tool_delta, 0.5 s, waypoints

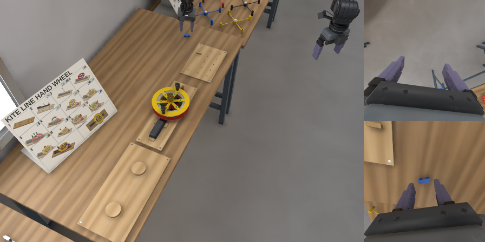R 21 1236 1537, 0 100 0, -100 0 10, 47. L 595 980 1062, 0 100 0, 94 0 34, 94. Base. Camera 2097, 0 81 59, 100 0 0

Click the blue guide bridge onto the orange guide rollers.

R495500503499500498500 L500500500 B500500500
